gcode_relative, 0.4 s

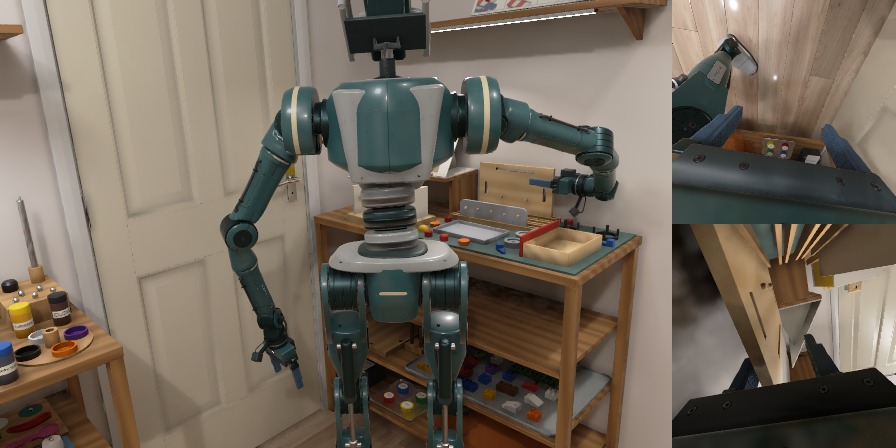R 504 -467 1010, 65 76 2, -76 65 0, 56. L 130 327 514, 14 -14 -98, 72 70 0, 110. Base. Camera -1256 -23 1387, 95 12 -28, 11 -99 -6

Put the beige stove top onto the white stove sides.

T1 G91 G1 X-0.1 Y-0.4 Z0.1 A0.1 B0.5 C0.0 S15.8
